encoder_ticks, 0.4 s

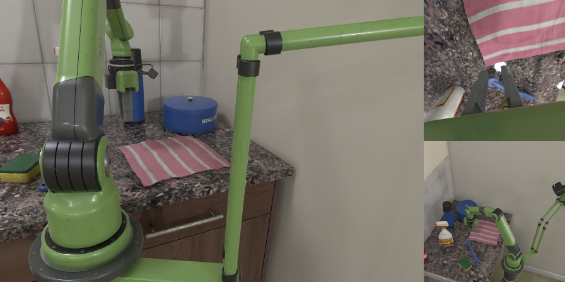R joints -9 28 94 -21 71 45, 407 63 1005, -4 -2 -100, -82 -58 4, 27. Camera -377 -200 1279, 92 3 -38, 5 -100 5
1940,2363,3120,1811,2856,2562,27

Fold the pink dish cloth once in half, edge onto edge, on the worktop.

1926,2398,3122,1829,2811,2623,27
